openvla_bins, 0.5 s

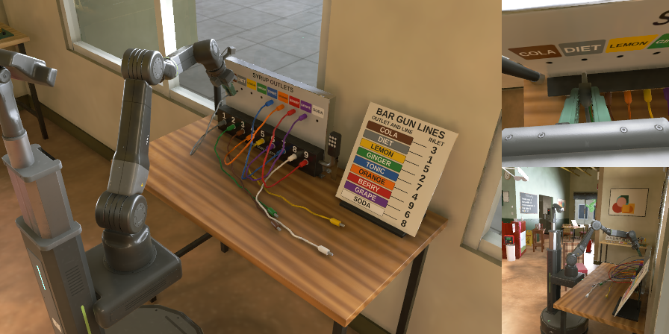R -78 -295 1969, 35 52 78, 71 39 -58, 16. Base. Camera 1061, 0 -83 -56

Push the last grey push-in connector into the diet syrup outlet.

128 128 127 128 128 128 1 128 128 128
